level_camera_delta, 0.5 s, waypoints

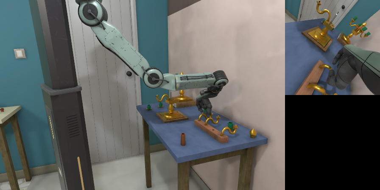R 355 399 1035, 8 100 2, -26 0 97, 12, tips 22 34 128, 24 78 130, 8 52 89, -13 49 79. Base. Camera 470, -1 25 97, 100 5 0

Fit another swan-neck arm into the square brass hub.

R502518500500501499501t500499500i500500500m500500500r500500500 B500500500
